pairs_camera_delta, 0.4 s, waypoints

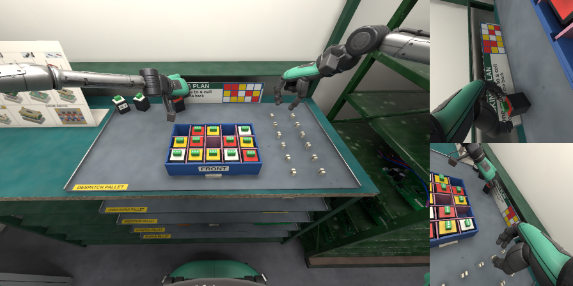R 224 -126 514, 0 67 75, -66 -56 50, 25, tips 15 26 125, 24 67 126, 6 66 126, -10 40 66, -21 40 59. L -160 -188 663, -40 3 92, -83 42 -37, 57, tips 15 -11 124, 24 -83 126, 6 -83 125, -10 -40 66, -21 -39 59. Base. Head -1 43. Camera 462, 0 -66 -75

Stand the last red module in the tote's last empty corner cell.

R: position x=+1 y=+1 z=+1 thumb thumb_x=+0 thumb_y=+0 thumb_z=+0 index index_x=+0 index_y=+0 index_z=+0 middle middle_x=+0 middle_y=+0 middle_z=+0 ring ring_x=+0 ring_y=+0 ring_z=+0 little little_x=+0 little_y=+0 little_z=+0 | L: position x=+0 y=+1 z=+31 rotation rx=-0.2 ry=+0.2 rz=+0.2 grip=-3 thumb thumb_x=+0 thumb_y=-3 thumb_z=+0 index index_x=+0 index_y=+3 index_z=+0 middle middle_x=+0 middle_y=+3 middle_z=+0 ring ring_x=+0 ring_y=-1 ring_z=-1 little little_x=+0 little_y=+0 little_z=+0 | base forward=+0 left=+0 turn_left=+0.0
